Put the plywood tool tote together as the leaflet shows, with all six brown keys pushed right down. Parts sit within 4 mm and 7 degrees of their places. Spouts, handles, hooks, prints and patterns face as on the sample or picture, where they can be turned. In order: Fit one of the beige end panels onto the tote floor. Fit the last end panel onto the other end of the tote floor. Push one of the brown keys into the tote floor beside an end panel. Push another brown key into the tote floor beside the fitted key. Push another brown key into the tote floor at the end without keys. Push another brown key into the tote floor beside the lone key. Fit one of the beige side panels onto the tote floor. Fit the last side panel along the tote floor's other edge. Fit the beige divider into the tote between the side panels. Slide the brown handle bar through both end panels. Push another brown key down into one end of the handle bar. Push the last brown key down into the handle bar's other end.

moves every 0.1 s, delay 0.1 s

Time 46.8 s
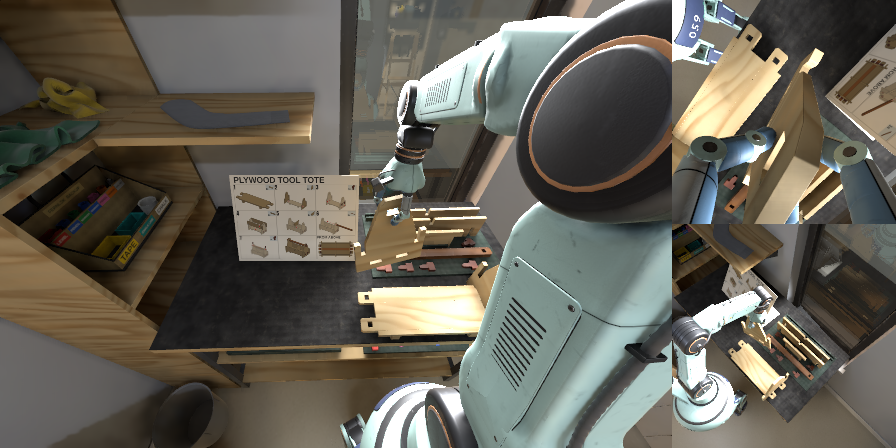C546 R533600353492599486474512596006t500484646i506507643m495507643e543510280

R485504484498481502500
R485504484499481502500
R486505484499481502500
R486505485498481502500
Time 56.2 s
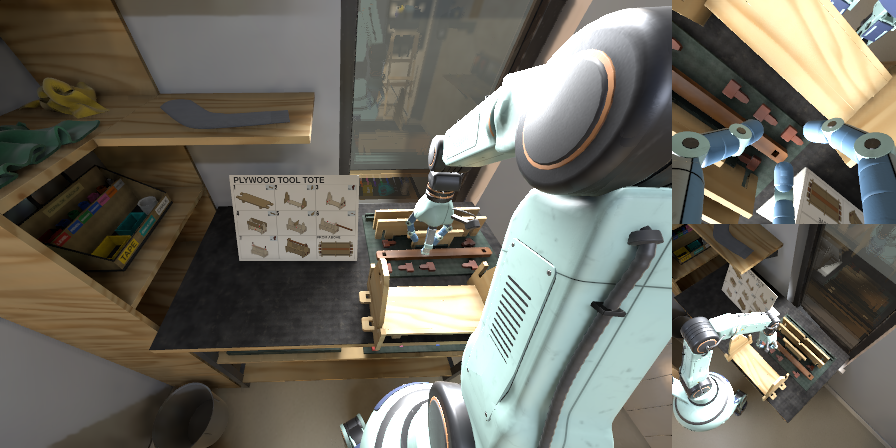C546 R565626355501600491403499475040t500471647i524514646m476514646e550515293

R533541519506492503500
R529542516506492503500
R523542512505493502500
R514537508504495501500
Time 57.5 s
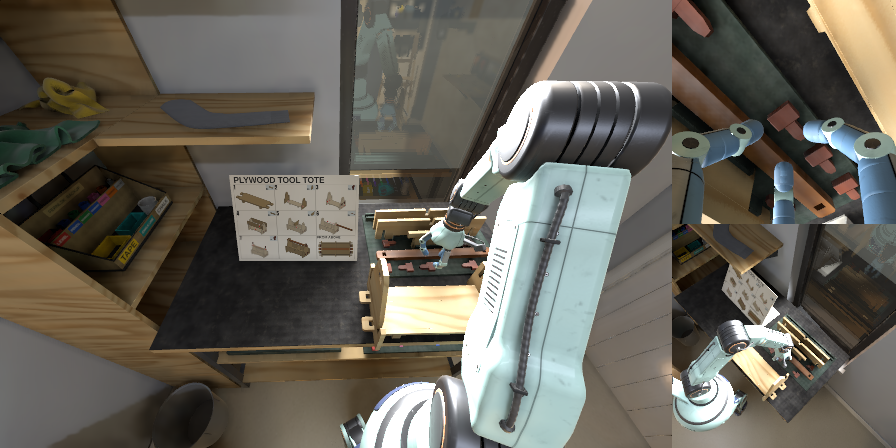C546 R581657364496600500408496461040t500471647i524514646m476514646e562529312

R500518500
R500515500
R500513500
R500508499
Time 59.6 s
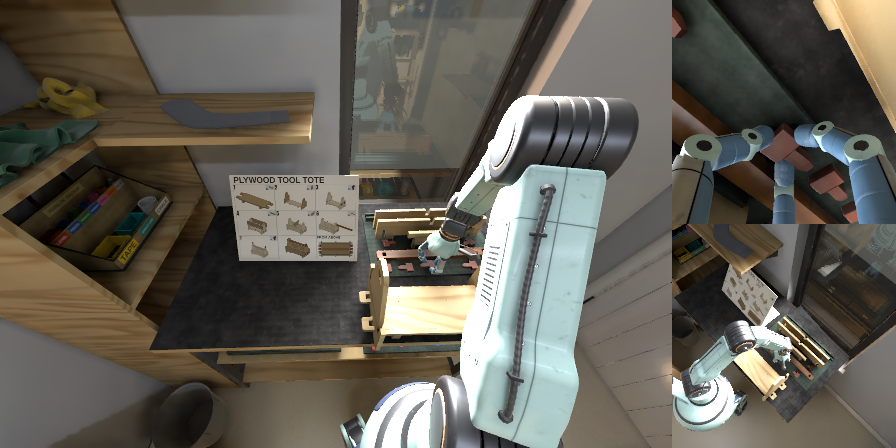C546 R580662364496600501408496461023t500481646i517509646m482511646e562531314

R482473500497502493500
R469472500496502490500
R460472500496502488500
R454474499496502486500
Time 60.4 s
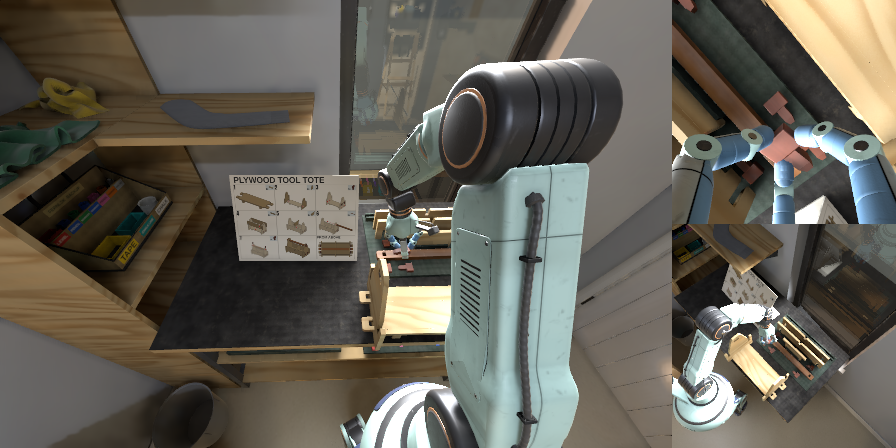C546 R548639362531595492410527467023t500481646i517509645m482511646e537522304

R450483495500502483500
R451487492500502482500
R455492488501502482500
R460498482502501482500
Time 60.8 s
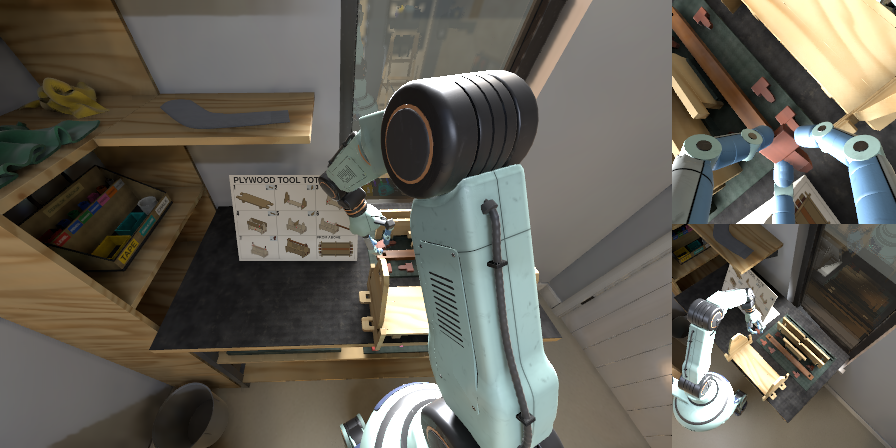C546 R528633359555583492419550469023t500481646i517509645m481510646e523526304

R466503478502499483500i486495493m516490492
R471509473501498483500
R477512470501498482500
R482514467502498482500
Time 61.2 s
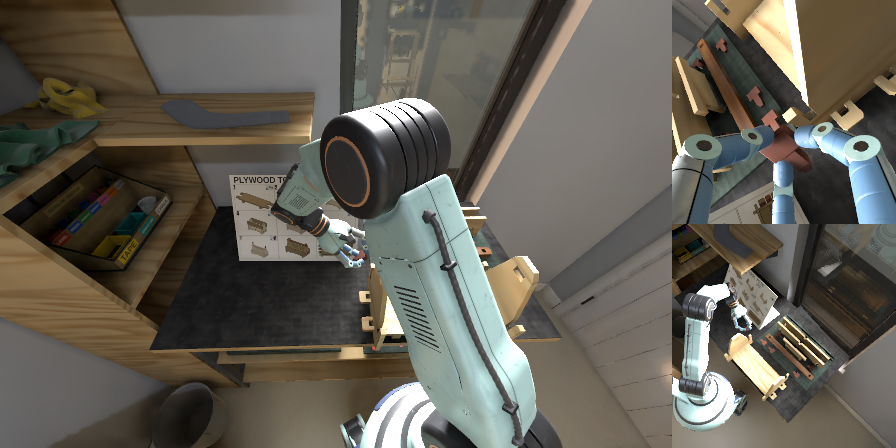C546 R515636348575566495436571469023t500481646i516510645m481510646e508533305

R486516465502498482500
R490517465501499482500
R493517465501499482500
R496516467501499483500
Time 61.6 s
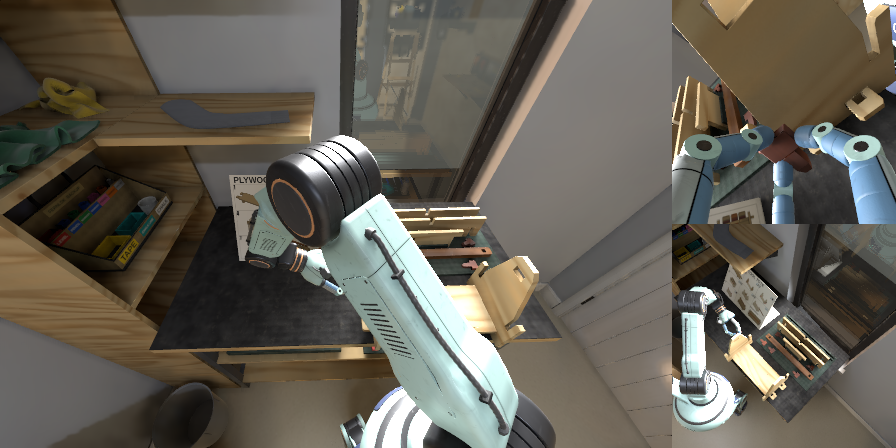C546 R511642333590543499459586470023t500481646i516510645m481510646e493543304

R500516468501499482500
R503515472502499482500
R505514475502499483500
R508511479501499485500
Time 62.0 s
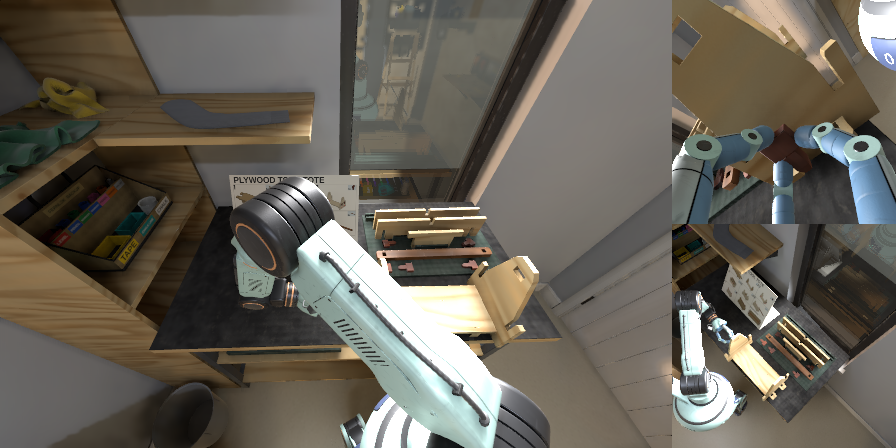C546 R512648320598518502484595472023t500481646i516510645m481510646e481557303

R512509483501500487500
R515506490501500492500
R516503496500500496500
R510501499t499510495i487495494m517491491
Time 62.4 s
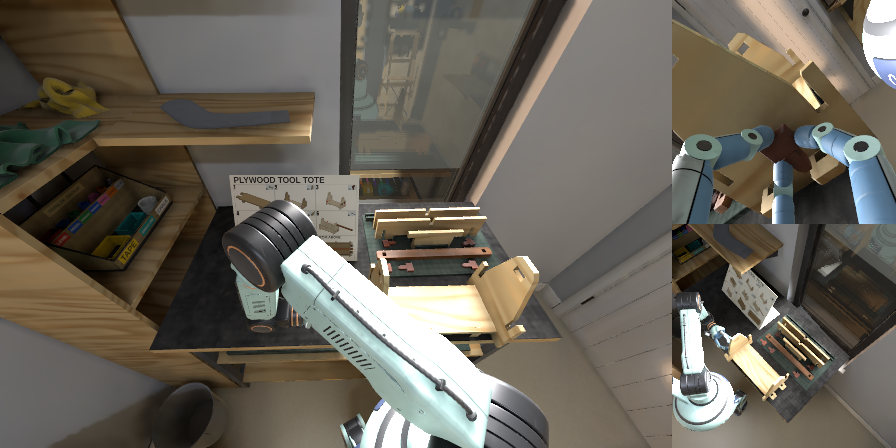C546 R518650315600504502497596473023t500481646i516510645m481510646e477565304

R503500500
hold
hold
R504504498501500498500
R507507496502499496500
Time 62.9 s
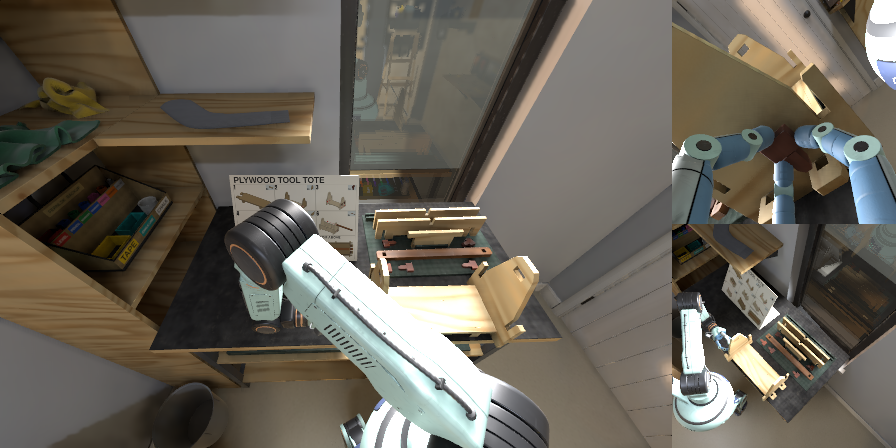C546 R519650315600503502497596473023t500482645i516510645m481511646e477566305

R507509496502499497500
R506509496502500498500
R503507498
R501506500
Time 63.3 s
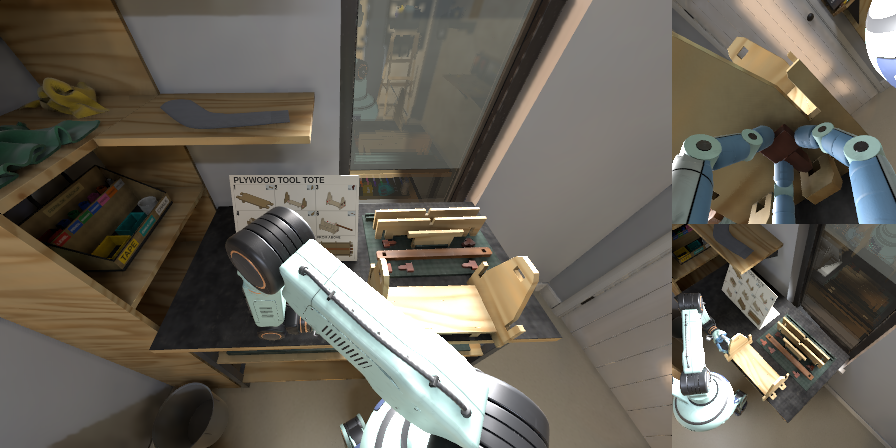C546 R522654313600499503502597476023t500482645i516510645m481511646e476570306

R500506500
R500505500
R500503500
hold
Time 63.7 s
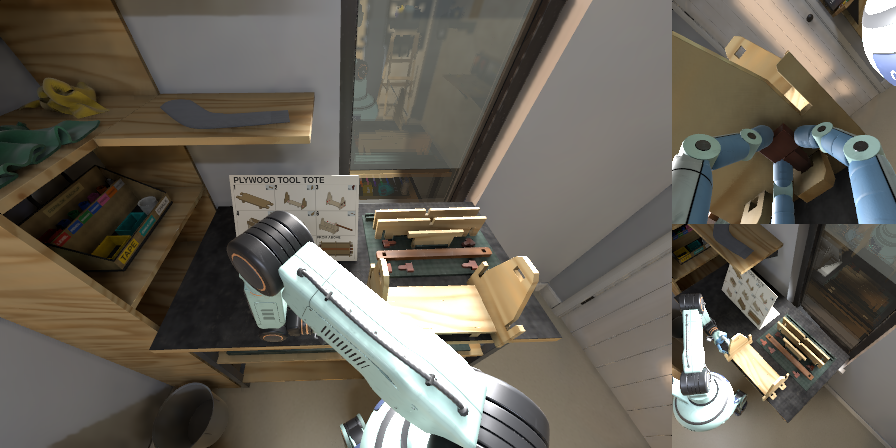C546 R522656314600498503502597476023t500480646i516509645m481509646e475572306

Rt499511496i487497495m518492491
hold
Rt499509497i490498497m514494494
Rt500503499i497499499m505498498
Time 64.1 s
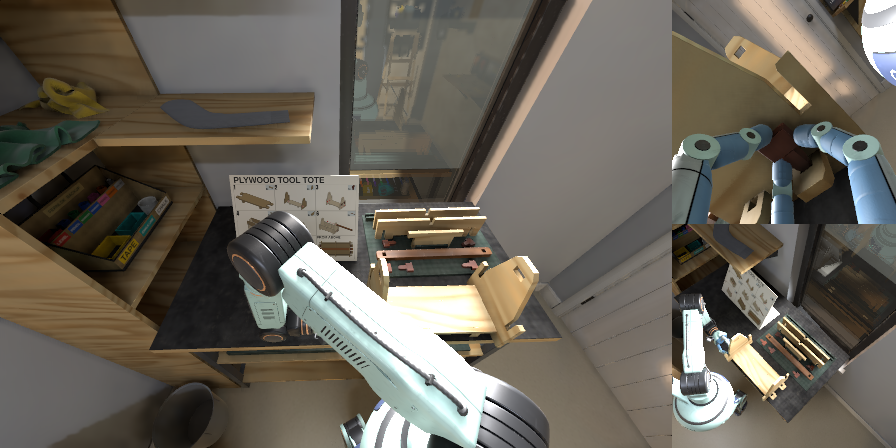C546 R522656314600498503502597476024t500480646i517509646m481509646e475572306

Rt500499500i501501500m499501500
Rt500497500i502502500m497502500
Rt500496500i504503500m496503500
Rt500497499
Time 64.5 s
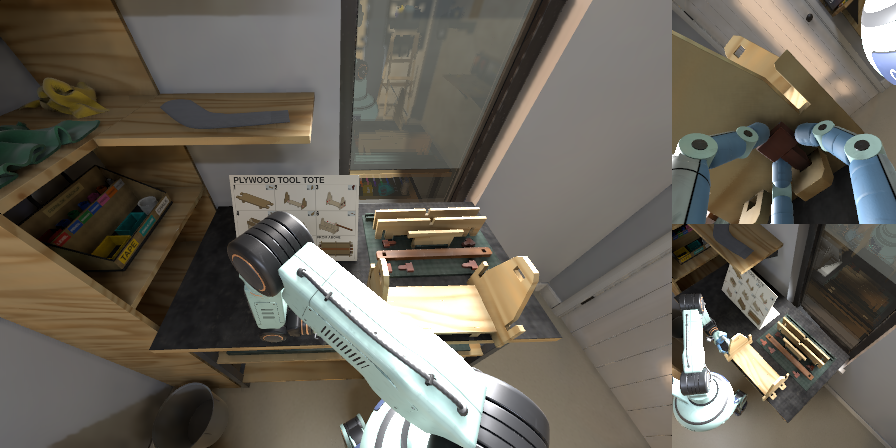C546 R522656313600499503502597476031t500476647i519510646m478511646e475572306

hold
Rt500499500i503502500m499501500
Rt500498500m499502500
Ri502502500
R499500500t500499500
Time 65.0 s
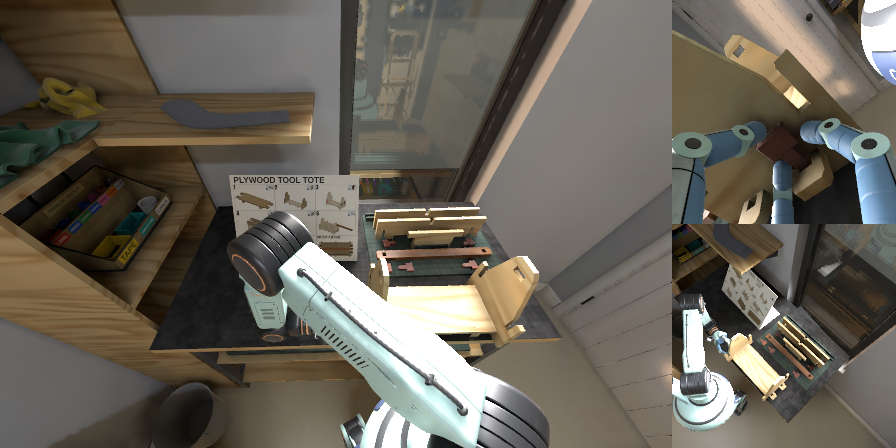C546 R522656314600499503502597476038t500473646i523513646m476513646e475572306

R495499500i501501501
R490499500t500500501
R489499499
R491500499
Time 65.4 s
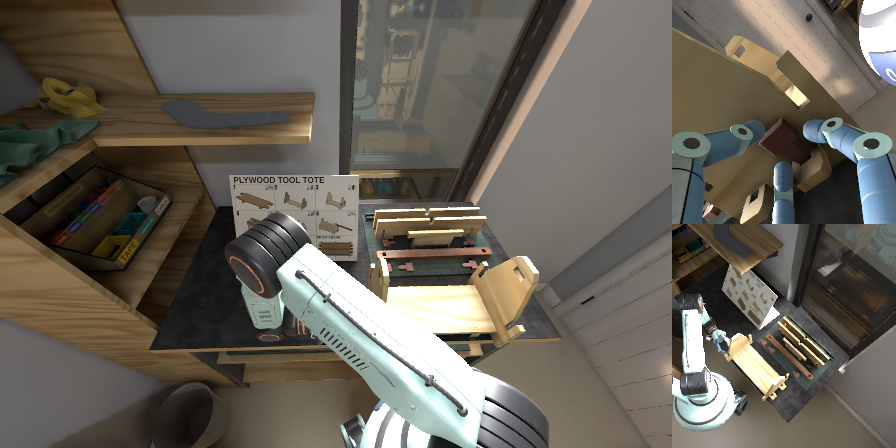C546 R518656313600499503502597476039t500472647i524514647m476514646e474572305

hold
R499500500
hold
hold
R500499501497499502500t500506500i495497500m504498501
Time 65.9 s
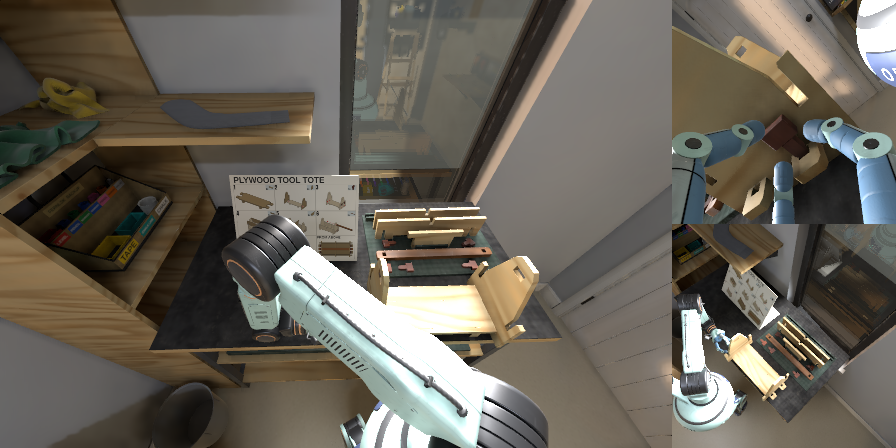C546 R517656313600499503502597476039t500472647i524514647m476514646e474572304

R500497501493498504500
R500496500490497507500t500506500i495497500m504498500
R500495500488496510500t500506500i495497500m506497500
R500494501486496511500t500506500i495497500
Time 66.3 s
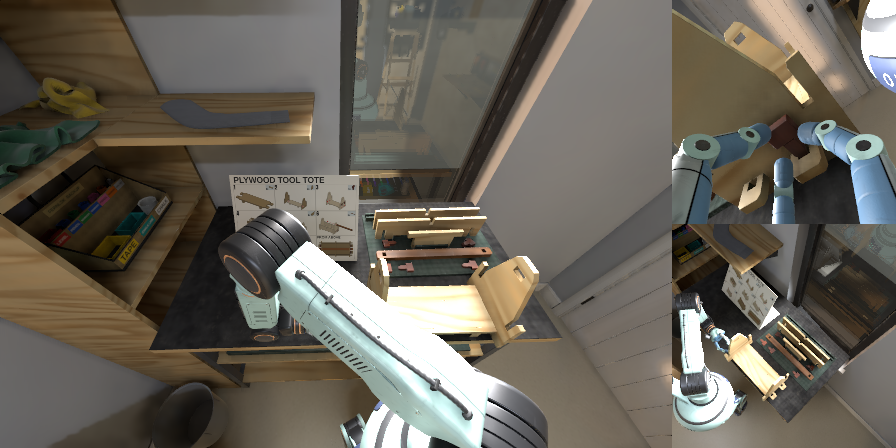C546 R517655314599510507494592462026t500480647i519510647m480511647e476565302

R500494501485496511500t500506500i495497500m505497500
R500494501486495510500t500506500i495497500m506497500
R500494501486495511500t500506500i495497500m506497500
R500494500485496511500t500506499i494497499m506497499
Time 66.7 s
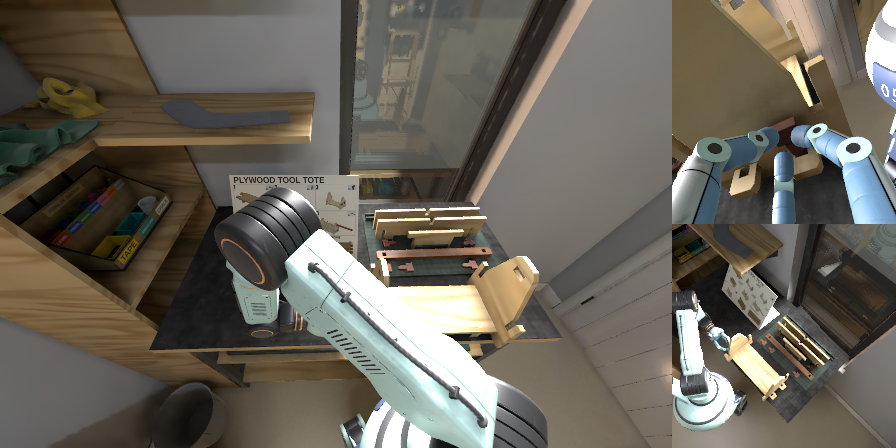C546 R517653314596527510483580443012t500488647i513507647m487508647e481553299

R501494501485496510500t500506499i494497499m506497499
R501494501486496511500t500505500i495497500m505497500
R501495501486496511500t500504500i496498500m504497500
R501494501486496511500t500503500i495497500m505497500
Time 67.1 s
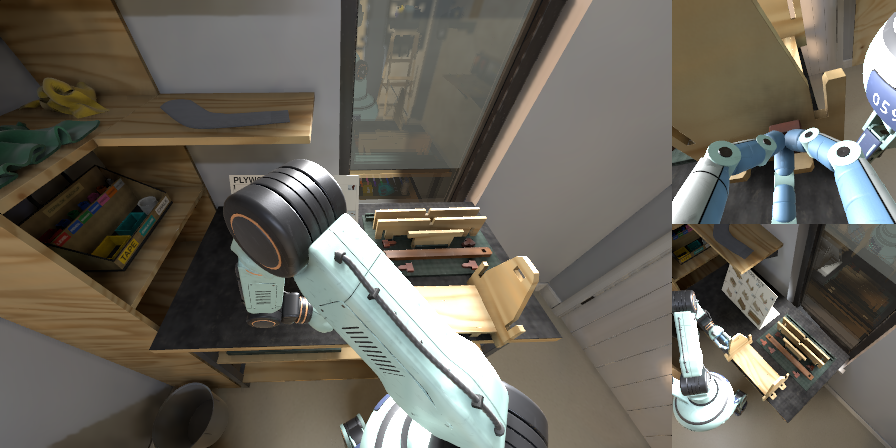C546 R517651315589545508475562426001t500493647i508505648m492505647e489541297

R501494501486496510500t500504498i495497497m505497497
R501494501487496512500t500506497i493496496m506496496
R504495501489497513500m506496496
R507496501493498515500
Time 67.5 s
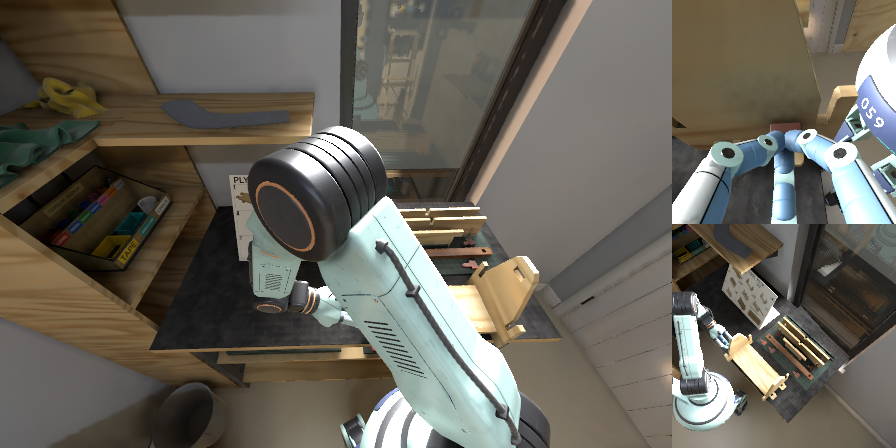C546 R518649315579561503471542414000t500494647i507504647m493504647e499532294

R508498501497499515500
R507498500499500511500
R505499500500500508500
hold
